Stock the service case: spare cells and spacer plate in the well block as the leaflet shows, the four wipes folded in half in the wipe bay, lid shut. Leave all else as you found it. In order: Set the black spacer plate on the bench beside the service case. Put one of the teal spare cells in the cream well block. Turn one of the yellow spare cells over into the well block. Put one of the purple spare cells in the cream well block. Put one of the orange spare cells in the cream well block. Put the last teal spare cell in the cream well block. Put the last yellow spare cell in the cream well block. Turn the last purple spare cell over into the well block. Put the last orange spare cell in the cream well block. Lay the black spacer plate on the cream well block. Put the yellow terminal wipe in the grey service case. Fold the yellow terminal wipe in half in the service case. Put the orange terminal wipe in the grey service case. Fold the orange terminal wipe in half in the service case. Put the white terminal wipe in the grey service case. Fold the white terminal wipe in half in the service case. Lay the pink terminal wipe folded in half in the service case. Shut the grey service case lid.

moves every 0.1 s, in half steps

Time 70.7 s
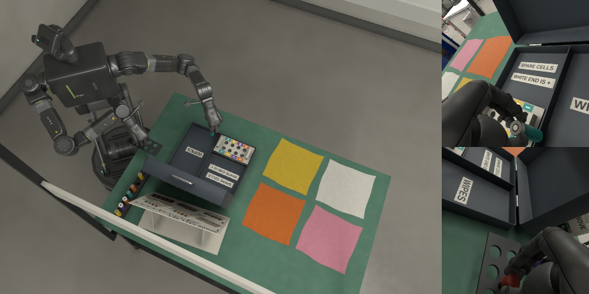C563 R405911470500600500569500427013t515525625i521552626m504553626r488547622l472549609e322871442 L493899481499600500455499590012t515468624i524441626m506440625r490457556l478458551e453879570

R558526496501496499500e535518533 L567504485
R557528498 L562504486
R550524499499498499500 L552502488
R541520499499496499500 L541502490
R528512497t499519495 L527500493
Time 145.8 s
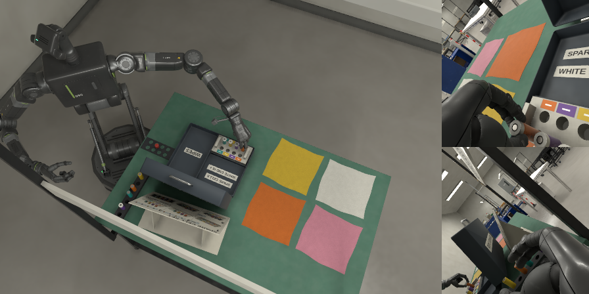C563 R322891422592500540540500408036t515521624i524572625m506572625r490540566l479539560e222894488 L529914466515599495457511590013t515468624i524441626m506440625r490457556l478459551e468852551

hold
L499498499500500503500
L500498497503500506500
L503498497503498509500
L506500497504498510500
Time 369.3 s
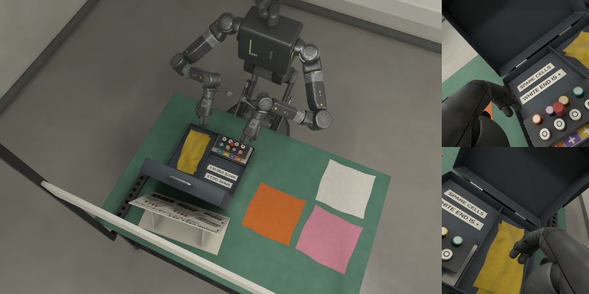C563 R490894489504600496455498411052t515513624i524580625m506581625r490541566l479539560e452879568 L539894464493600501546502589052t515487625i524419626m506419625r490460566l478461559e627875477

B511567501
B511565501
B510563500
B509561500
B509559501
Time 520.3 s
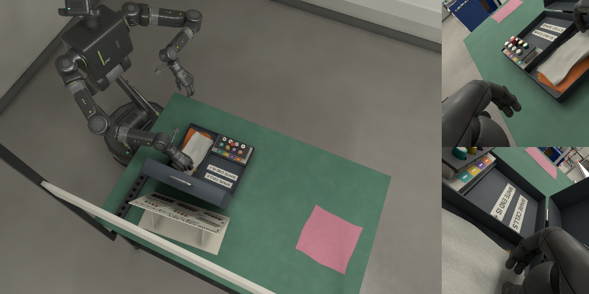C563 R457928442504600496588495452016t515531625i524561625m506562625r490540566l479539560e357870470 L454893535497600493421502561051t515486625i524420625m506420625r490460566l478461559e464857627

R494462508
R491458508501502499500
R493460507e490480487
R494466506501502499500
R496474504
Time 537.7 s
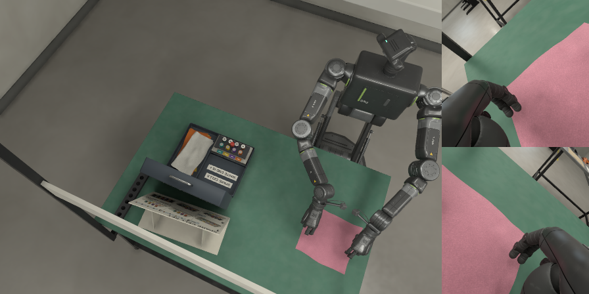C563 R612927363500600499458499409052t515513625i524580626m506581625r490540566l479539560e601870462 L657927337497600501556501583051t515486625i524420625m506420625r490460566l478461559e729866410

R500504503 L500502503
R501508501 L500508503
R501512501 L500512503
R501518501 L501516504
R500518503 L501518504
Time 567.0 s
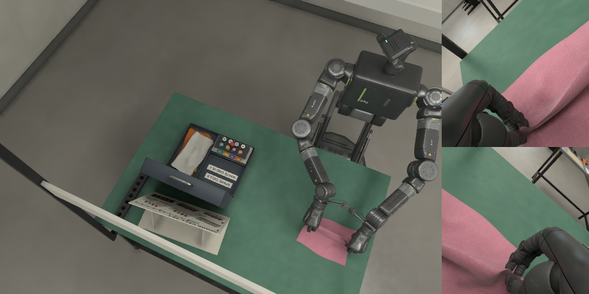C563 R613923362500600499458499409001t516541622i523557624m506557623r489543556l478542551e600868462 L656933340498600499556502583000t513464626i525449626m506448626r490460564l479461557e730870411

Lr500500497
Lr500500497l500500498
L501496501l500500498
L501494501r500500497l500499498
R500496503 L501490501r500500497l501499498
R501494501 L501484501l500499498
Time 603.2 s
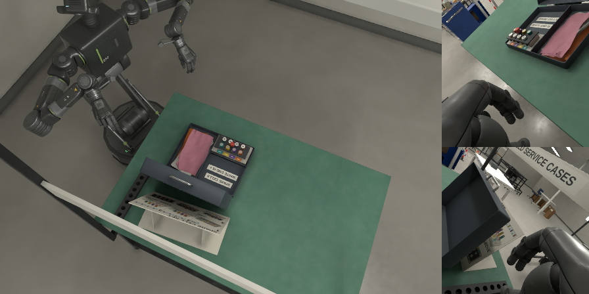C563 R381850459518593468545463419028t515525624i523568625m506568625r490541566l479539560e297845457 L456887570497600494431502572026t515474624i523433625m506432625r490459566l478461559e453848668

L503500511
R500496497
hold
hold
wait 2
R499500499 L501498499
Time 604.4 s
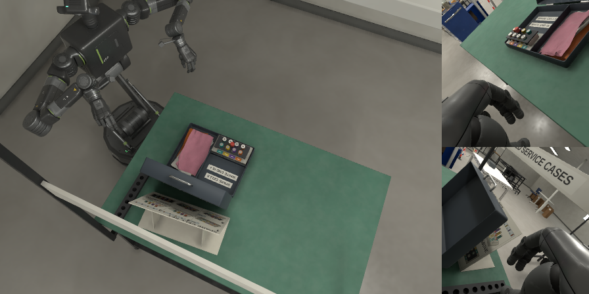C563 R380850458518593467545462419028t515525624i523568625m506568625r490541566l479539560e297844457 L456887570496600494432502573026t515474624i523433625m506432625r490459566l478461559e452848669

B499504496
B498510490
R501498504 B498518483
B497525477
B496533470
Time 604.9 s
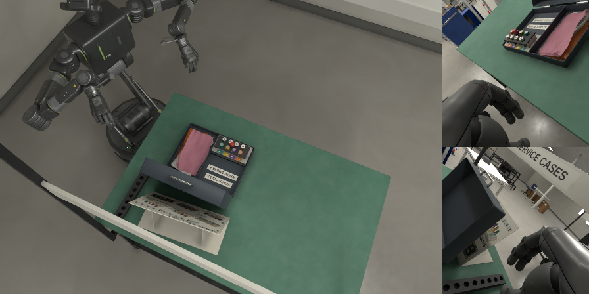C563 R377850464516593466540463416028t515525624i523568625m506568625r490541566l479539560e295844466 L459887571496600494436502577026t515474624i523433625m506432625r490459566l478461559e459848671

B495539465
B494544459
B494549454
B494554449
B494559446
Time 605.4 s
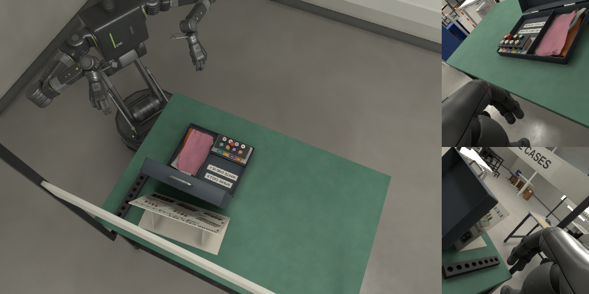C563 R371850480511593464527462411028t515525624i523568625m506568625r490541566l479539560e290844497 L469887573495600495448502586026t515474624i523433625m506432625r490459566l478461559e486848672

B494562443
B494564441
B493565439
B493567438
B494566439
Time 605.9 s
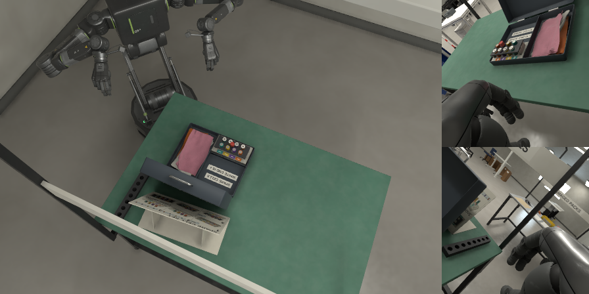C563 R369850509502593462503462407028t515525624i523568625m506568625r490541566l479539560e293844540 L487887574494600496472502596026t515474624i523433625m506432625r490459566l478461559e524848666

B494564440
B494563441
B494560443
B494558446
B494554450
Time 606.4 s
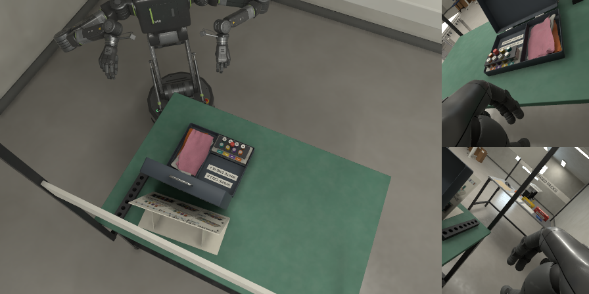C563 R372850532493593463483462409028t515525624i523568625m506568625r490541566l479539560e305844581 L501887571493600497493502600026t515474624i523433625m506432625r490459566l478461559e558848652

B494549455
B494543459
B495537465
L494498497 B496531471
B497524478
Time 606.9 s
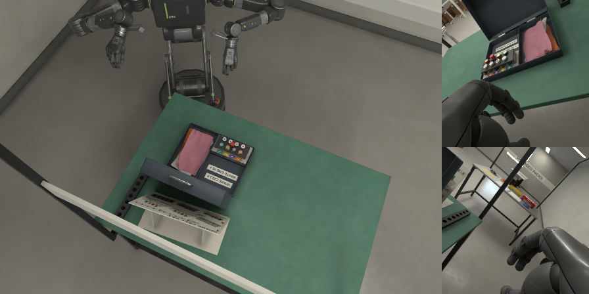C563 R377850547488593464471462412028t515525624i523568625m506568625r490541566l479539560e318844606 L510887568493600498507502600026t515474624i523433625m506432625r490459566l478461559e578848639

B498517485
B499509491
B500503497
B503504499
B507510499
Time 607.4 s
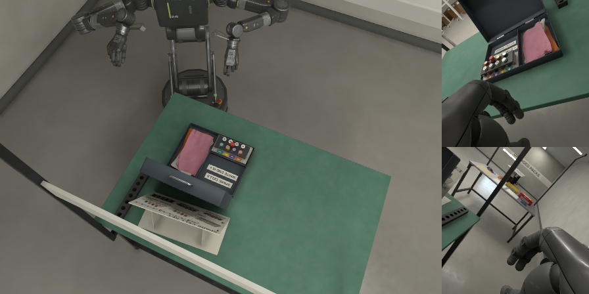C563 R377850549488593464469462413028t515525624i523568625m506568625r490541566l479539560e321844611 L511887566493600498509502600026t515474624i523433625m506432625r490459566l478461559e583848635

B511516499
B516522498
B520528498
B523533497
B526537496
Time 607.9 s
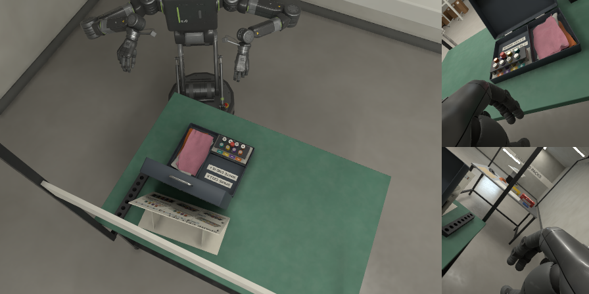C563 R392850539487593465468462413028t515525624i523568625m506568625r490541566l479539560e335844602 L526887556493600499510502599026t515474624i523433625m506432625r490459566l478461559e596848626

B530541496
B533545496
B535548496
B537552495
B538554495
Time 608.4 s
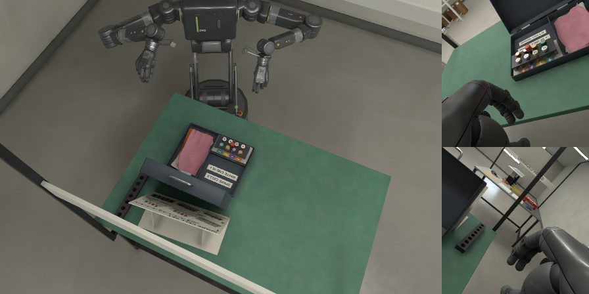C563 R417850522487593465467462414028t515525624i523568625m506568625r490541566l479539560e360844587 L552887536493600499512502599026t515474624i523433625m506432625r490459566l478461559e622848606

B540555494
B541556494
B541558495
B541557495
B541557495
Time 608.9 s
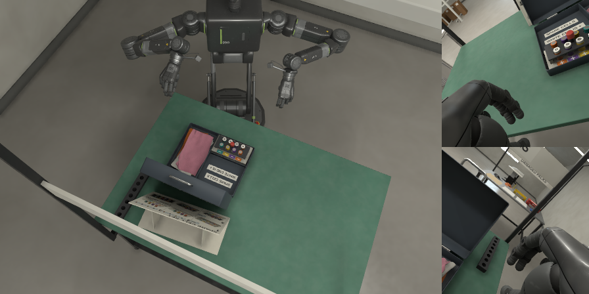C563 R444850504486593465465462414028t515525624i523568625m506568625r490541566l479539560e391844568 L579887515493600499514502599026t515474624i523433625m506432625r490459566l478461559e654848581

B540556495
B538554495
B537551495
B535548495
B532544496
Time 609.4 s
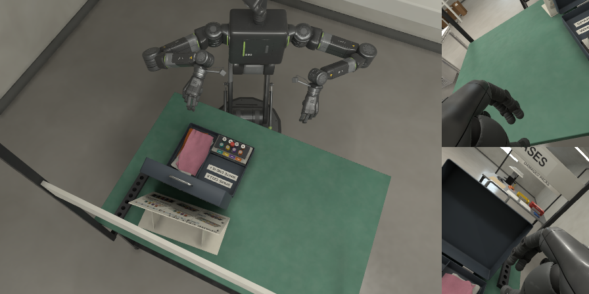C563 R474850482485593466463462415028t515525624i523568625m506568625r490541566l479539560e420844550 L609888491493600499516502599026t515474624i523433625m506432625r490459566l478461559e682848558

B530541496
B527537496
B523532497
B519527498
B515521498
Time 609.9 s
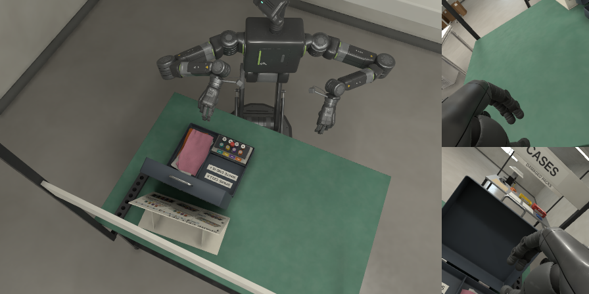C563 R491850470485593466462463415028t515525624i523568625m506568625r490541566l479539560e438844537 L626888477493600499517502599026t515474624i523433625m506432625r490459566l478461559e701848541

B511516498
B507510499
hold
hold
hold
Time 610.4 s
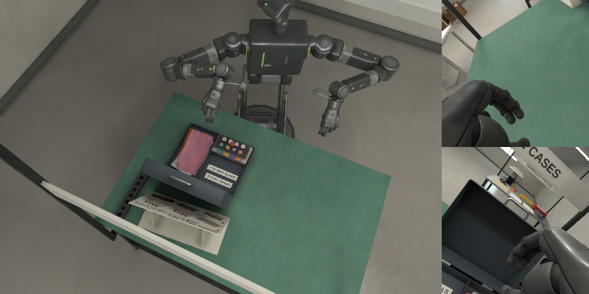C563 R494850468485593466462462416028t515525624i523568625m506568625r490541566l479539560e443844534 L628887474493600499517502598026t515474624i523433625m506432625r490459566l478461559e705848537

hold
hold
hold
R499496490
R493494482
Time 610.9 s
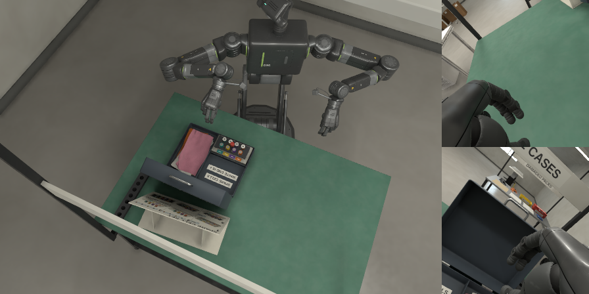C563 R493850466485593466462462415028t515525624i523568625m506568625r490541566l479539560e443844534 L629888474493600499517502598026t515474624i523433625m506432625r490459566l478461559e705848538

R485490467
R478486452
R474484436
R472482426
R470480423
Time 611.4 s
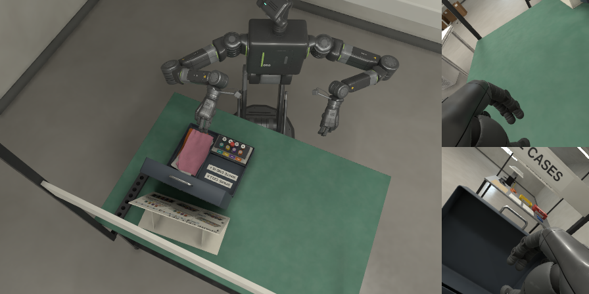C563 R487846450485593466462463415028t515525624i523568625m506568625r490541566l479539560e445845530 L629887474493600499517502598026t515474624i523433625m506432625r490459566l478461559e705848538

R470478423
R468478425
R470478423e519490470
R470478423
R468478425
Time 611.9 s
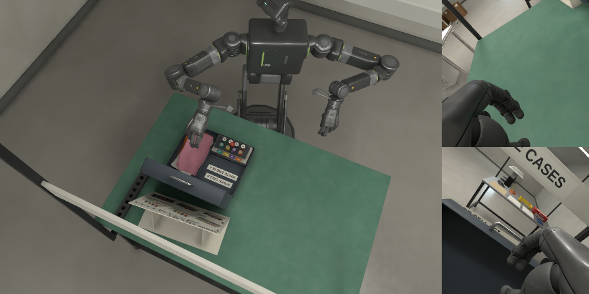C563 R478840429485593466462463415028t515525624i523568625m506568625r490541566l479539560e450843521 L629887474493600499517502598026t515474624i523433625m506432625r490459566l478461559e705847538

R470482426
R471482428499502501500
R474488433
R477494442
R478500452
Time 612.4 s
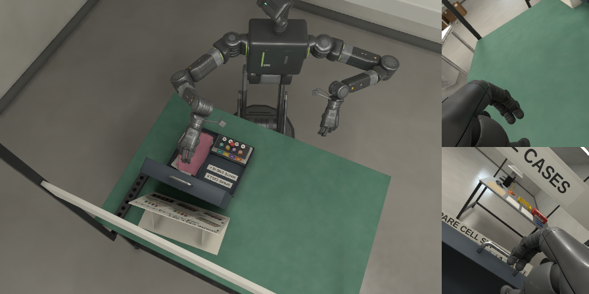C563 R471838412484593467461463415028t515525624i523568625m506568625r490541566l479539560e458841511 L629888474493600499517502598026t515474624i523433625m506432625r490459566l478461559e705847538

R479504456
R479508459
R482510462
R482510462
R482510462
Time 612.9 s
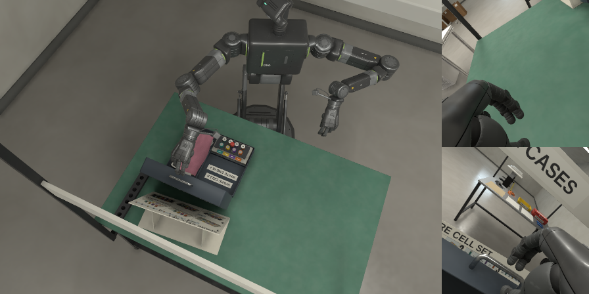C563 R466840400484593466461463416028t515525624i523568625m506568625r490541566l479539560e464840506 L628888474493600499517502598026t515474624i523433625m506432625r490459566l478461559e705847538

R485508467
R488504473
R490502482
R494500491
R497498497
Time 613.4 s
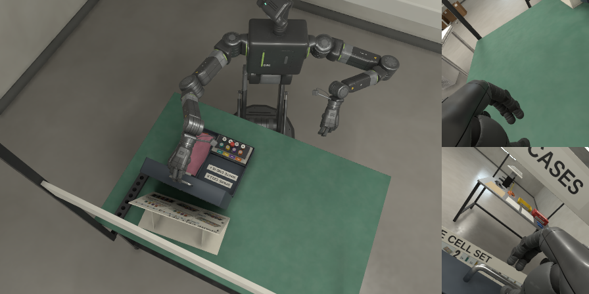C563 R462842393484593466461463416028t515525624i523568625m506568625r490541566l479539560e469839502 L629888474493600499517502598026t515474624i523433625m506432625r490459566l478461559e705847538

R499498501
hold
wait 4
R499496504
Re494494506
hold
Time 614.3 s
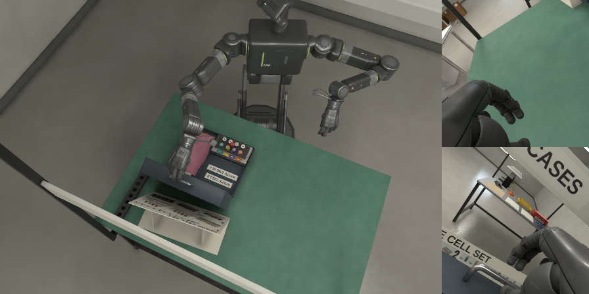C563 R462843393484593466461462416028t515525624i523568625m506568625r490541566l479539560e469838502 L629888474493600499517502598026t515474624i523433625m506432625r490459566l478461559e705848538

hold
hold
R499504501t500501500i500499500m500499500
R497512500t500506499i500497499m500497499r500500499l500500499
R496516499t500501500i500499500m500499500r500499500l500499500
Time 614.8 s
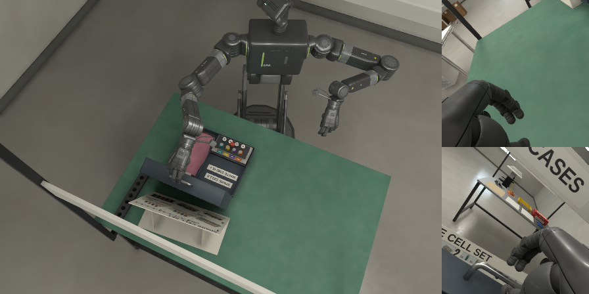C563 R462844393484593466461463416024t515528624i523566625m506566625r490540566l479539559e469838502 L629888474493600499517502598026t515474624i523433625m506432625r490459566l478461559e705848538

R497518497t500504499i500498499m500498499r500500499l500500499
R499518496t500499501i500500501m500500501r500500501l500500501
R497516494t500502500i500499500m500499500r500501500l500501500
R496512496t500505499i500498500m500497499r500500498l500500499
R497510497t500499500i501500500m500501500r499500500l501500500
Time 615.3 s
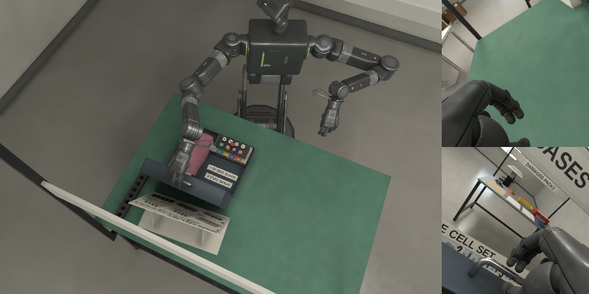C563 R461849391484593466461463416019t515531623i523565625m506564624r490540565l479539559e469841502 L629888474493600499517502598026t515474624i523433625m506432625r490459566l478461559e705848538

R500508500i500501500r500500501l500500501
R499504501m500502501l500500501
hold
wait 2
R500498503t500505500i500496500m500495500
R500500503
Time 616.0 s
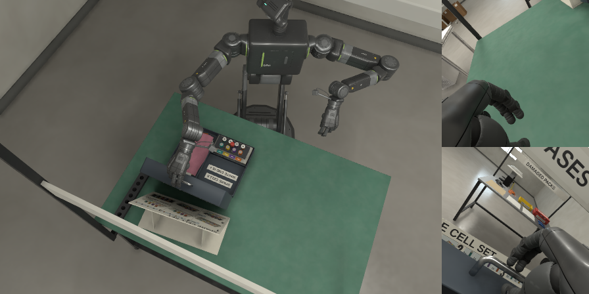C563 R461850390484593466461463416022t515528624i523566625m506566625r490541566l479539560e469841502 L629888474493600499517502598026t515474624i523433625m506432625r490459566l478461559e705848538

R500502503i500496500m500495500
R501502501t500504500i500496500m500495500
R500502500t500503500i500496500m500495500
Rt500503500i500496500m500495500
R499500501t500504500i500496500m500495500
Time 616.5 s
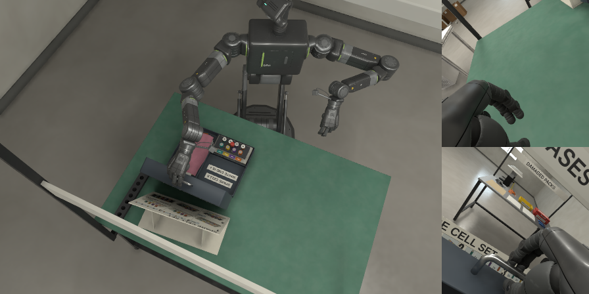C563 R461852390484593466461463416008t515535624i523559625m506557625r490541566l479539560e469842502 L629888474493600499517502598026t515474624i523433625m506432625r490459566l478461559e705848538

R499500501i500496500m500495500
Rt500504500i500495500m500495500
Rt500504500i500495500m500496500
R501498501t500504500i500495500
Rt500504500
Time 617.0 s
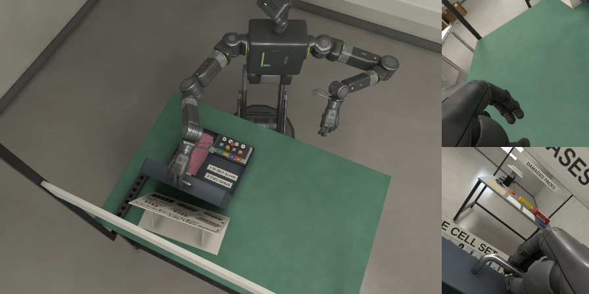C563 R460852390484593466461463416000t515540624i524553625m506551626r490541566l479539560e469842502 L629888474493600499517502598026t515474624i523433625m506432625r490459566l478461559e705848538

R500498503t500503499i500498499m500498499r500500499
Rt501508497i499496498m500494497r500500498l500500498
Rt501514494i498493497m499491496r500500497
Rt501516493i498492497m499491495r500500497l501500497
Rt501515494r500500497
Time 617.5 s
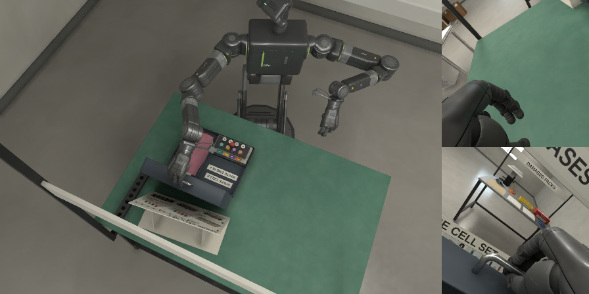C563 R461852390484593466461463416000t516543623i524551625m506548625r490541563l479539557e469842502 L629888474493600499517502598026t515474624i523433625m506432625r490459566l478461559e705848538

Rr500500497l501501497
Rr500500497
R500496506r500500497l500500498
R503494509m499494497r500500497l500500498
R506492514499500501500l500500498
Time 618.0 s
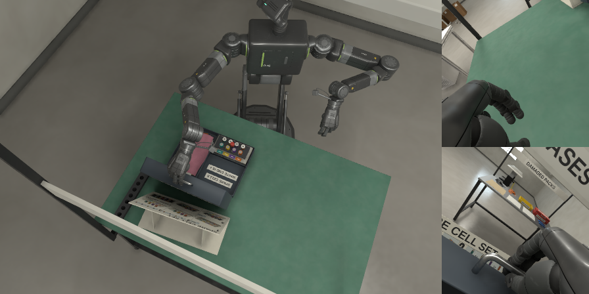C563 R461852391484593466461462416000t516543623i524551625m505548624r491540559l479540554e469842502 L629888474493600499517502598026t515474624i523433625m506432625r490459566l478461559e705848538

R508490520r499501498l500501498
R510488524496498501500r499501498l500501498
R510488524
R511488526496500501500r500501499l500501499
R511488526
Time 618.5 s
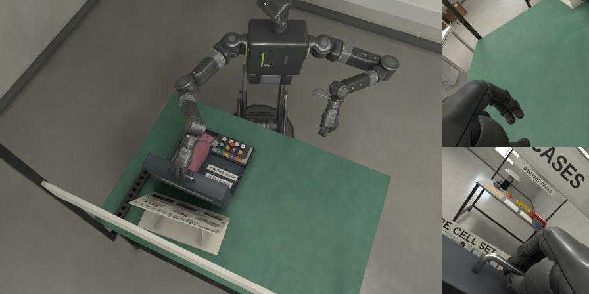C563 R463850396483591463462459417000t516543623i524551625m505547624r490542557l478541551e464845506 L629888474493600499517502598026t515474624i523433625m506432625r490459566l478461559e705848538

R510490524497500500500r500502499
R510490521
R508492517499500501500
R504494513
R503494509
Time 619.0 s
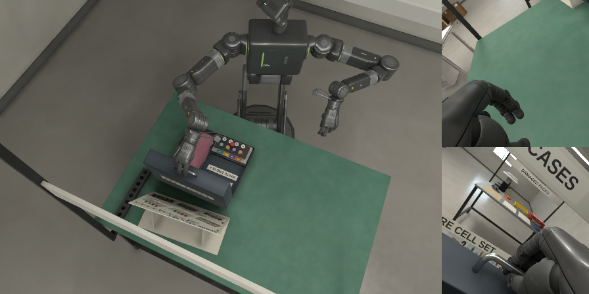C563 R465849400482590461462457418000t516543623i524551625m505547624r490543556l478542551e461846509 L628888474493600499517502598026t515474624i523433625m506432625r490459566l478461559e705848538

hold
hold
R501494507
R506494514497498500500
R510492521496498501500
R512490527496500501500
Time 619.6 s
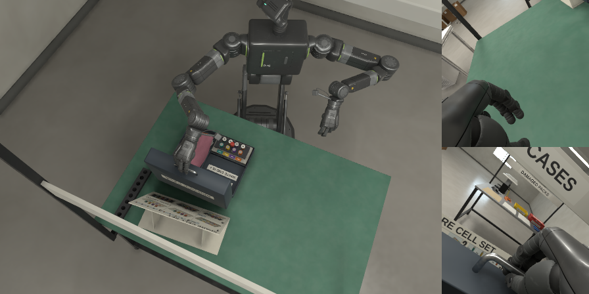C563 R466848403482590460463456418000t516543623i524551625m505547624r490543556l478542551e459846511 L628888474493600499517502598026t515474624i523433625m506432625r490459566l478461559e705848538

R514490534496500501500e481500518
R518490538494500503500e477500525
R518490541494500503500
R518492541496500501500
R517494540497500503500
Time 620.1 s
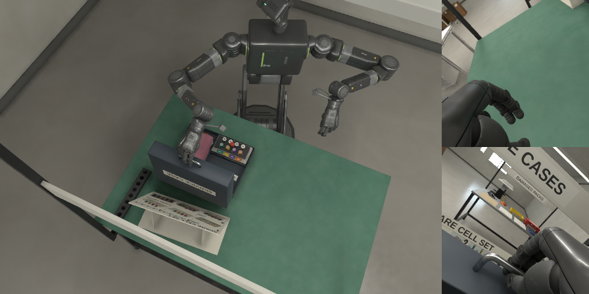C563 R470847412480587456464451421000t516543623i524551625m505547624r490543556l478542551e453847517 L628887474493600499517502598026t515474624i523433625m506432625r490459566l478461559e705848538

R517494540497500503500
R518496541494500503500
R518496541494500503500
R518498541496500501500
R518498541496500501500
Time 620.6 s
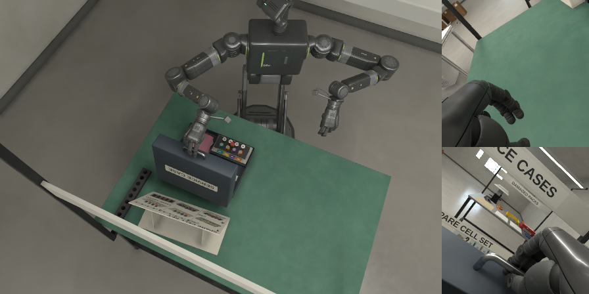C563 R475847422478585452465447423000t516543623i524551625m505547624r490543556l478542551e449849523 L628888474493600499517502598026t515474624i523433625m506432625r490459566l478461559e705848538

R518500541494500503500
R518500538494500503500
R517502540496500501500
R518502538496500501500
R517502534497500503500
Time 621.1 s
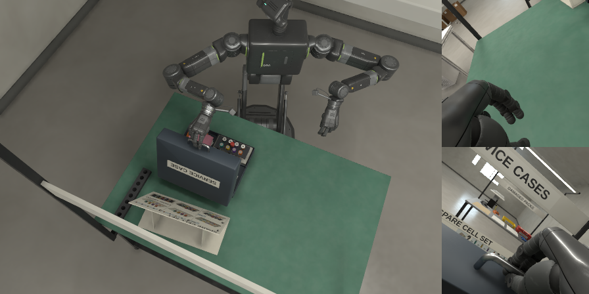C563 R479848431476582448466443426000t516543623i524550625m505547624r490543556l478542551e446851528 L628888474493600499517502598026t515474624i523433625m506432625r490459566l478461559e705848538

R514502531497500503500e490496515
R511500523
R507498516499500501500
hold
R503496506
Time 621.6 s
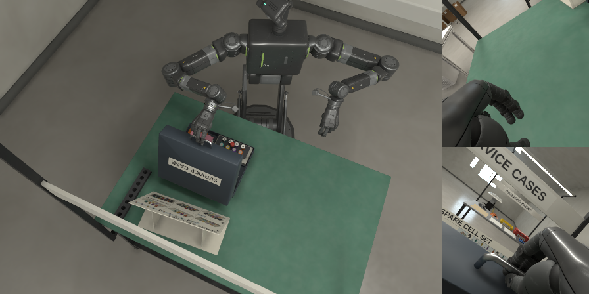C563 R482849437475580446467440427000t516543623i524550625m505547624r490543556l478542551e445850531 L628888474493600499517502598026t515474624i523433625m506432625r490459566l478461559e705848538

hold
hold
R501496501
R500496500
R500496500 B498500500
R499496499 B497501500
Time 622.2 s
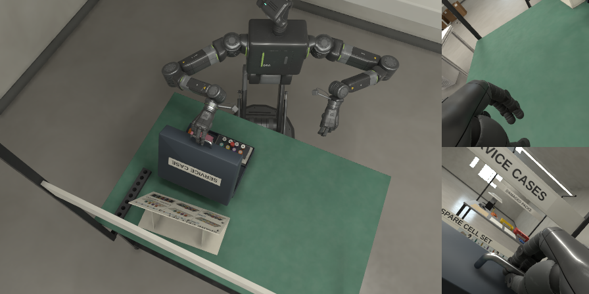C563 R482849437475580446467440427000t516543623i524550625m505547624r490543556l478542551e445850531 L628888474493600499517502598026t515474624i523433625m506432625r490459566l478461559e705848538

R497496497 B496502500
R497496494 B496502500
R497496491 B495502500
R496496490 B494503500
R494496489 B493503500
